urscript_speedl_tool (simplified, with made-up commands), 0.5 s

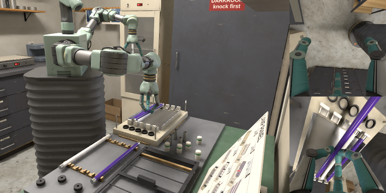R 25 403 1039, -2 100 -2, -87 -1 49, 7, tips 0 -19 146, 3 7 145, -7 6 143. L -87 219 1678, 0 100 0, 10 0 -99, 142, tips 0 82 147, 71 -41 147, -71 -41 147. Base. Camera 1359, 1 30 95, 100 -2 0

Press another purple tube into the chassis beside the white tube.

right: speedl(in_tool([-0.105, -0.006, 0.016, 0.01, 0.01, 0.00]), a=5)
right: rq_move(205)
right: set_thumb([0.000, 0.000, 0.000])
right: set_index([0.000, 0.000, 0.000])
right: set_middle([0.000, 0.000, 0.000])
left: speedl(in_tool([0.000, -0.001, 0.000, 0.00, 0.00, 0.00]), a=5)
left: rq_move(0)
left: set_thumb([0.000, 0.000, 0.000])
left: set_index([0.000, 0.000, 0.000])
left: set_middle([0.000, 0.000, 0.000])
set_base([0.000, 0.000, 0.000])
